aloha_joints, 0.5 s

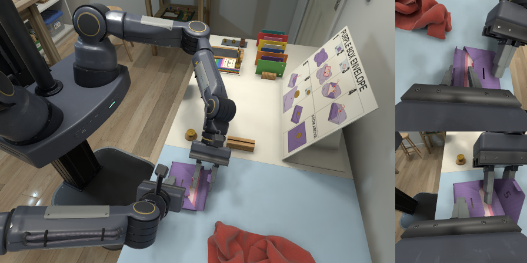R joints 43 76 55 81 -28 60 86, 501 -95 31, -18 78 -60, 98 22 0, 0. L joints 24 90 64 74 116 -44 -36, 583 -65 20, 10 -71 -70, -95 -27 14, 32. Torso joints 523. Base. Camera 715 -389 650, -28 60 -75, 90 43 1
[0.427, 1.567, 1.120, 1.286, 2.027, -0.766, -0.622, 0.29, 0.752, 1.332, 0.960, 1.411, -0.493, 1.047, 1.495, 0.00, 0.523, 0.000, 0.000, 0.000]

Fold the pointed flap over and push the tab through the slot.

[0.423, 1.558, 1.142, 1.281, 2.071, -0.819, -0.608, 0.29, 0.748, 1.335, 0.941, 1.414, -0.512, 1.034, 1.501, 0.00, 0.523, 0.000, 0.000, 0.000]
